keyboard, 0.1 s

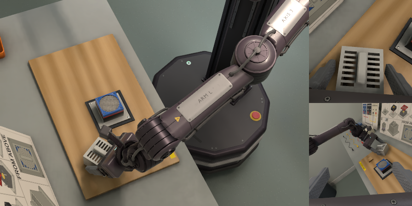R -69 934 998, 21 31 -93, -91 41 -6, 110. L -56 1228 570, -51 79 34, 55 0 84, 86. Base. Camera 1276, 6 86 51, 100 -7 0

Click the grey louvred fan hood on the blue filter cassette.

L> x26
